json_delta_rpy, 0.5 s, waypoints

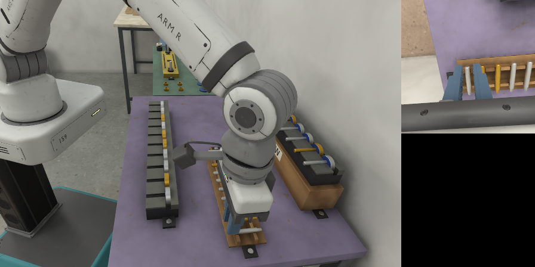R 663 -224 49, -1 0 -100, -40 92 1, 14. Camera 653 -493 404, -17 81 -57, 97 25 7

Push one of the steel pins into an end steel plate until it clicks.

{"arm": {"position": {"x": -1.3, "y": -3.0, "z": -20.8}}}
